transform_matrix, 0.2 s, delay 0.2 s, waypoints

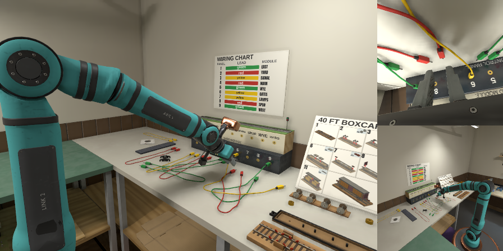R 575 -423 60, 57 -42 -70, 59 81 0, 21. Camera -335 -447 417, 95 22 -21, 22 -97 0
matrix: -0.568 0.591 0.572 0.575 0.414 0.806 -0.423 -0.423 -0.711 -0.003 -0.703 0.060; gripper: 0.021

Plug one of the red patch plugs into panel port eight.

matrix: -0.570 0.592 0.570 0.575 0.414 0.806 -0.423 -0.423 -0.709 -0.005 -0.705 0.059; gripper: 0.020
